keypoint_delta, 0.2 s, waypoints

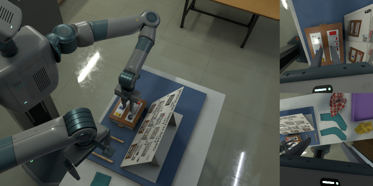R -132 854 301, 0 100 0, -65 0 -76, 128. L -29 1249 742, 0 100 0, 90 0 -43, 31. Base. Camera 2133, 2 83 56, 100 -3 0

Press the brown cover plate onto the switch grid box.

R500500501500500499500499499 L501499504 B500500500
